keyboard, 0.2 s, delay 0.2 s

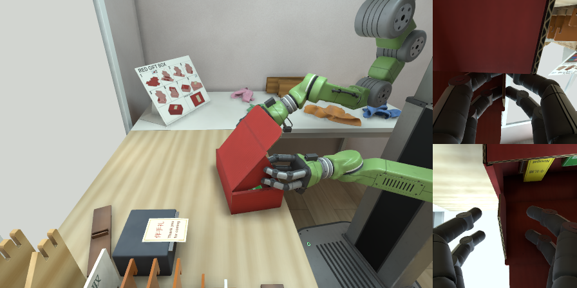R 94 344 646, -82 56 -12, 13 -3 -99, 58, tips 18 -38 146, 18 37 147, -18 37 147, -18 -37 147. L 127 359 450, -97 -7 -22, 22 4 -98, 0, tips 18 6 147, 18 -8 147, -18 -7 147, -18 7 146. Base. Camera 1258, 0 51 86, 100 1 0

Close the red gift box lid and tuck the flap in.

R> d22 r21 w4
